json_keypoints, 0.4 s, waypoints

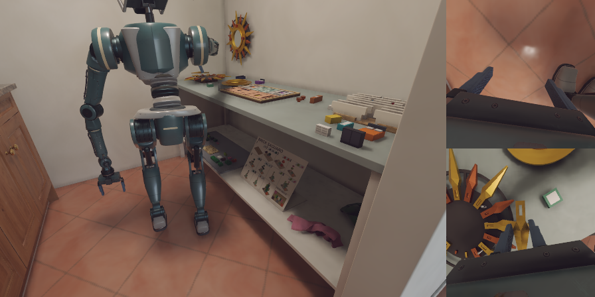R 619 -330 907, -1 -33 -94, -98 18 -5, 33. L 95 375 295, -1 1 -100, 0 -100 -1, 110. Base. Camera -1142 -1 1084, 87 -23 -43, -28 -96 -3
{"right": {"points": [620.7, -290.0, 1019.9, 644.7, -334.8, 908.1, 593.1, -325.5, 905.6]}, "left": {"points": [96.5, 373.5, 414.8, 95.6, 309.8, 294.1, 95.4, 439.7, 295.5]}, "base": [0.0, 0.0, 0.000]}

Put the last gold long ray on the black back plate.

{"right": {"points": [620.4, -290.0, 1020.2, 639.7, -334.0, 908.2, 597.8, -326.4, 906.1]}, "left": {"points": [96.3, 373.6, 414.7, 95.6, 309.8, 294.0, 95.4, 439.8, 295.4]}, "base": [105.1, 27.0, 0.003]}
